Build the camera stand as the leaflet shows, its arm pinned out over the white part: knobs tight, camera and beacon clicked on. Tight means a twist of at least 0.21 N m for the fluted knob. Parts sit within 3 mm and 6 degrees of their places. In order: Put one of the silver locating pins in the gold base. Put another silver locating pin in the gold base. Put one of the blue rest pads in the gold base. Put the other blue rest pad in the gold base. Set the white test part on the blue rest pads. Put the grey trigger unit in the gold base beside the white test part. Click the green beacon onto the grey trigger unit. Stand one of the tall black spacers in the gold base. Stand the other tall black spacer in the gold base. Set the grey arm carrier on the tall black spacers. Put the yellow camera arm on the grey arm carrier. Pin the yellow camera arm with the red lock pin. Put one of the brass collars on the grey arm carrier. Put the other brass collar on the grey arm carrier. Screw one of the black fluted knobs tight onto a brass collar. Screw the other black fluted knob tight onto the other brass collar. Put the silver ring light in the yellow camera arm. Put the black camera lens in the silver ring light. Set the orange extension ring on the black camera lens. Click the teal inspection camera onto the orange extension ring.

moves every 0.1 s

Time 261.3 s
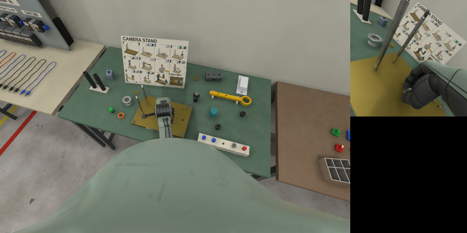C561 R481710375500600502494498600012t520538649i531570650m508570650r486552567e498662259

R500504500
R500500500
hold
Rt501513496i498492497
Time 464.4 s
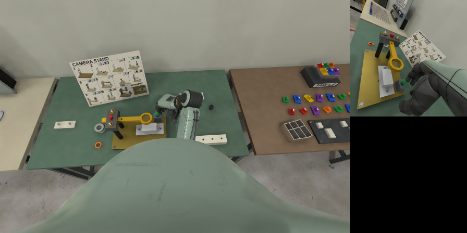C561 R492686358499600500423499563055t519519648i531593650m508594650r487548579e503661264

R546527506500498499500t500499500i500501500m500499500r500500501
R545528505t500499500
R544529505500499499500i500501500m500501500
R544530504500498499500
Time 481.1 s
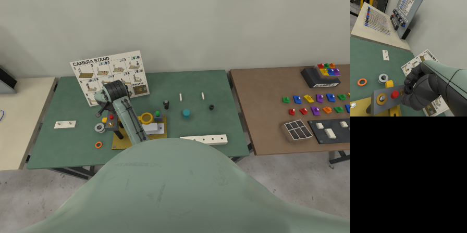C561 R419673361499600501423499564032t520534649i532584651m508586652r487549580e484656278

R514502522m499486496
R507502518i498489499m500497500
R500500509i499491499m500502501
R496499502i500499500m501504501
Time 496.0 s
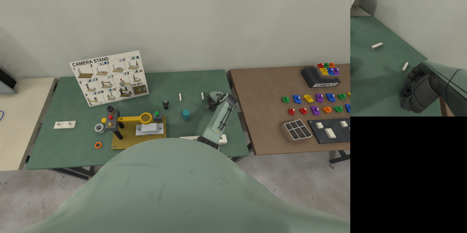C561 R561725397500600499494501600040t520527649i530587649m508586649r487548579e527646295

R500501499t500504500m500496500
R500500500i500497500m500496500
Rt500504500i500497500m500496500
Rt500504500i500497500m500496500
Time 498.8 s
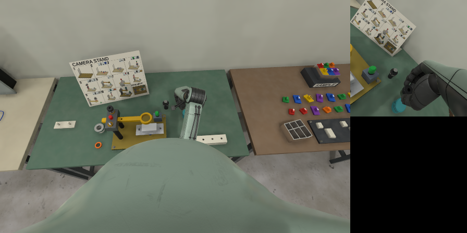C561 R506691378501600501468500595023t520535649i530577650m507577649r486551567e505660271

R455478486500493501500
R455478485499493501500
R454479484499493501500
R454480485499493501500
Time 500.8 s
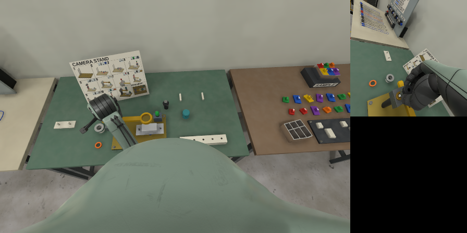C561 R417667341500600501431500572023t520535648i530577650m507577649r486552567e484659267

Rt499509498i499495499m501495499
hold
hold
hold
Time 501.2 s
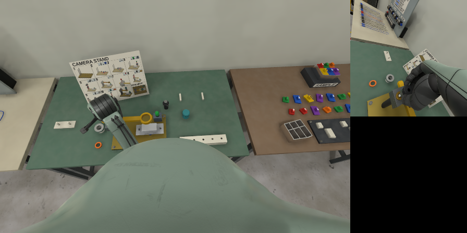C561 R417667341500600501431500572024t519535649i530577650m508578650r486552567e484659267

hold
R500501501
R500503501
R500505501499500500500
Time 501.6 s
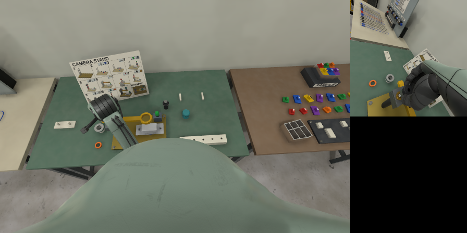C561 R417668342500600500431500572024t519535649i530577650m508578650r486552567e484659267

R501506501
R501505502
R500505502t501510498
R500505501
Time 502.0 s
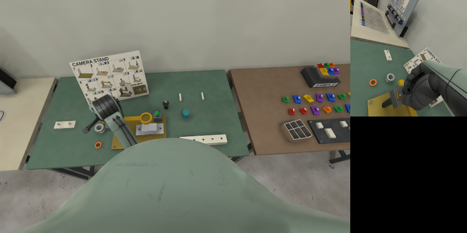C561 R417671342500600500431500572024t519535649i530577650m508578650r486552567e485660266

R500505500
R500505500500500501500
R500505500
R501503500
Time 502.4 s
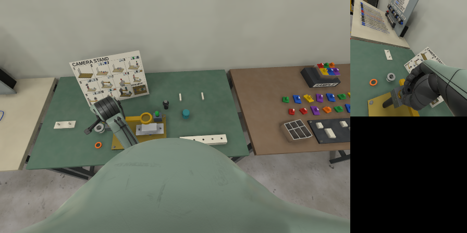C561 R417673342499600500431500572024t519534649i530577650m508577650r486552567e486660265

Rt501511497m500494498
hold
hold
R500501500500509500500
R500501500500519500500
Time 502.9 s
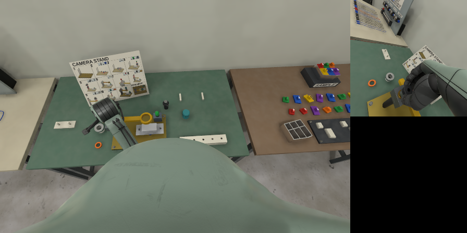C561 R417673342499600500438500578023t519535649i530577650m509577650r486552567e486660265

R500500500500525500500t501512497i499494498
R500501500500528499500t501513496m499493497
R499501500500530499500t502515496i499493498m499492497
R500500500500529500500
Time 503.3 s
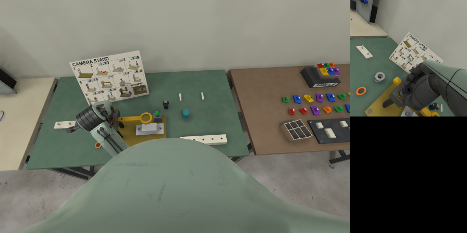C561 R417673342499600500477500597023t520535648i530577649m508577650r486552567e483660263

R500500500500526500500m500493497
R499500500500521499500
R500500500500512499500
R500500500
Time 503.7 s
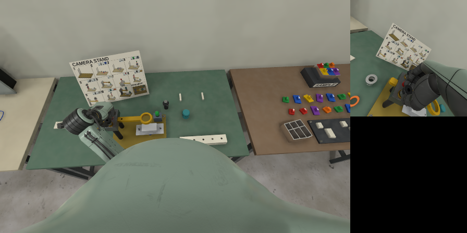C561 R417673342499600500502500600023t520535648i530577650m508577649r486552567e479659264

R500500500500500500500t501512497i499494498m500494498
Rt500510498i499495499m500495499
Rt500507498i500496499m500496499
R500500499t500503500i500499500m500499500
R500500498t500500499i500501500m500500499
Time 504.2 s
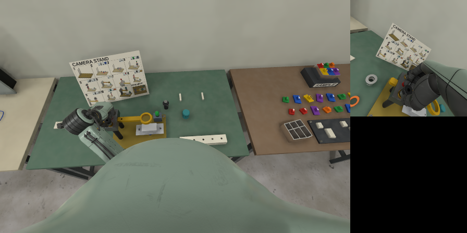C561 R417673342499600500502500600025t520534649i531578650m508578650r486552567e478659264

R503501494t500501500i499500500
R506501491
R513500493500498499500
R518499496499496499500i499493499
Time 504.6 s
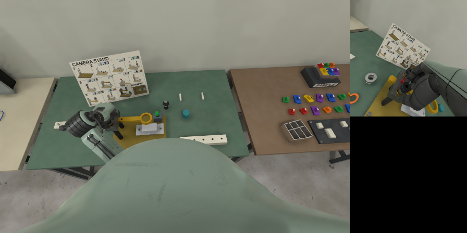C561 R421673340500600501500499600028t520535649i531586651m508578649r486552567e481660262

R518500502499495499500t500499500i499490498m500498500
R513500509499495500500i499487497
R502500513500496500500i499490497
R491500514500496500500i500497499m500501500r500499502
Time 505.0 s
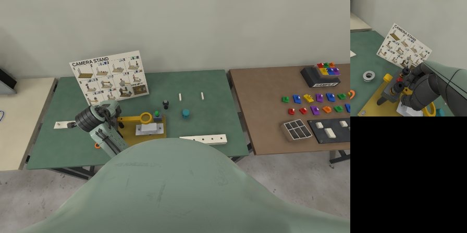C561 R423673345500600500493500600022t520534649i530573648m508577649r486552567e482660263

R481500510500495500500i500503501r500498506
R475500505500495500500i501505501r500497508
R473500498501495500500i500504501r500499506
R472500493501496501500t511507500r500499504
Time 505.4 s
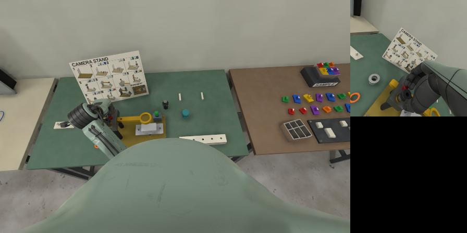C561 R413673345501600500485501599035t512523649i531578649m508578649r487549576e477658267

R476500489501496501500t514514499
R486501487500496500500t509514498
R501501487500495500500t501503499r500500501
R513499487500495501500t497498500r500500502
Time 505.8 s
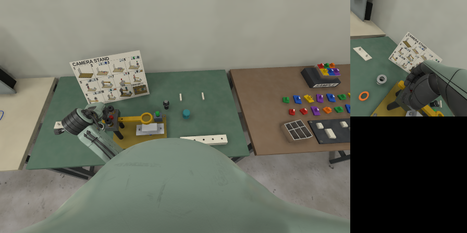C561 R411673340501600500478500598022t523537648i530578650m508578649r487549577e479659264

R522499492500496501500
R526500499499496500500t498498501
R529502505499496499500m498489498
R528502508499496499500i500499500m498484496
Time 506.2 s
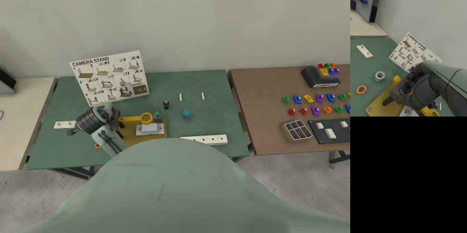C561 R420673341500600500471499596030t520534649i532587651m508581651r487548579e485660261

R522502511499496499500i499492499m499488497
R512501513499496500500i498489499m500498500
R498500513500496500500i499491499m500503501
R486501511500496500500i500498500
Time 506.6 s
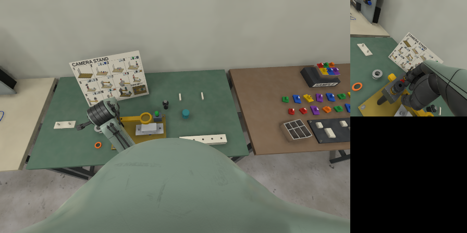C561 R422673347500600500465500594023t520534649i530575650m508577650r487548579e485660263

R479501505500496500500i500502500r500500501
R476500498500495500500
R475499490501495500500i500502500m501502501
R474500486501495500500t510507499m501503501
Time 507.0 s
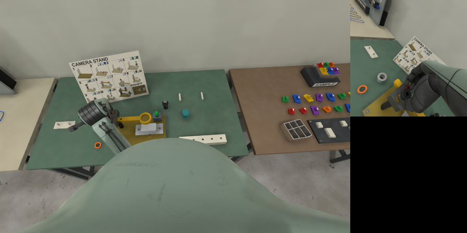C561 R413673344501600500458501591035t512524650i530578650m508578650r487548580e480659266

R479500484500496501500t512512499
R490501485500496501500t508513498
R505501487500495500500t501503500
R517499491500495500500t498499500
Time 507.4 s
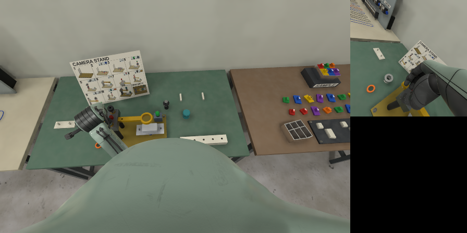C561 R412673338501600500452500587023t522537648i531578650m508579650r487548580e483660263

R523498498500496501500t497497501
R525501506499496500500m499497499
R525502513499496499500t499499500m498488497
R524502516499496499500m498484496
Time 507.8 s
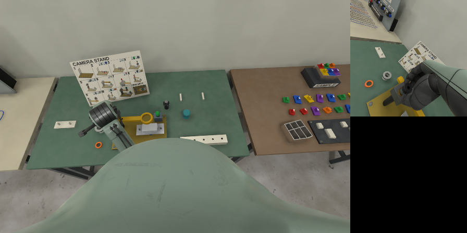C561 R421673342500600501445499584030t520534649i532586651m508581651r487548580e488661261

R519502517499496499500i498493499m499487496
R509502516499496499500i498490498m500498499
R495500512500496500500i499491498m500503501
R483500507500496500500i500499499
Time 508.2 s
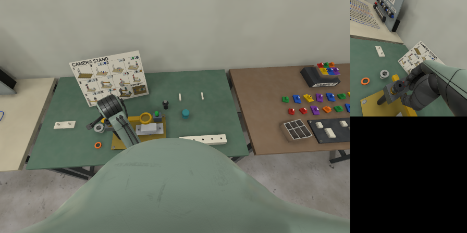C561 R421673348500600499440500580022t520534649i530576649m508576649r487548580e486660266

R478501499500496499500i500501500
R477501491500496500500i500502501m501506502
R478502484500497501500
R479501480t510506500
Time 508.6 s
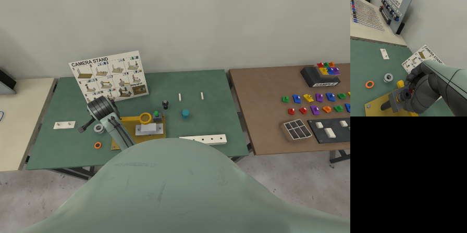C561 R412673343500600500436500577036t511524649i530578650m508579650r487548580e482659267

R484501480t514512500m500500499
R493501482t510514499m500499500
R507501489t501504500
R517500496t497499500
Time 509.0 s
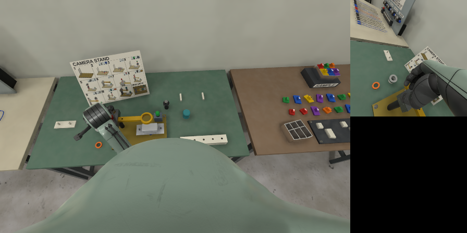C561 R413673337500600500436500577022t522537649i530578650m508578650r487548580e486660263

R522500503
R524500510t498498500
R524502516m498489497
R522502519m498484495
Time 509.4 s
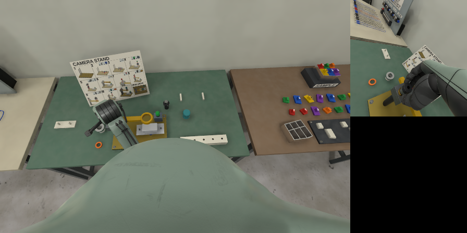C561 R421673342499600500435499576030t520535649i532586651m509581651r487548580e489661262

R517502519m498487495
R508502516i498489498m500498499
R493500510i499492498m500503501
R483500505i500499500
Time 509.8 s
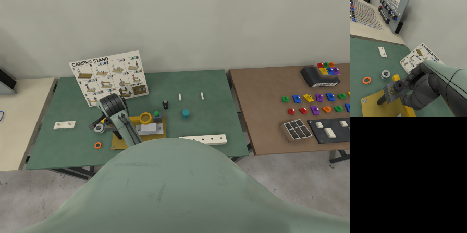C561 R421673348500600500436500577021t520534649i530576649m508574648r487548580e486660267

R478500498i500502500
R477501491m501507503
R479502484m501506502
R480501479t512506500m500501501
